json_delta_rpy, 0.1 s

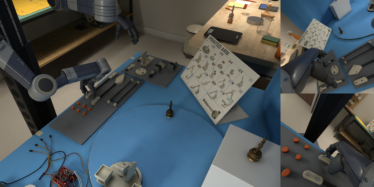R 235 126 23, 0 0 -100, -100 4 0, 34, tips 15 23 124, 24 71 125, 6 71 125, -10 40 66, -21 39 60. L 317 394 251, 0 0 -100, -100 0 0, 96, tips 15 12 123, 21 -106 124, 4 -106 125, -13 -107 122, -28 -104 102. Base. Camera 951 -543 816, -38 66 -65, 87 50 -1

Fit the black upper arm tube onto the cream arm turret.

{"right": {"grip": 0.25}}
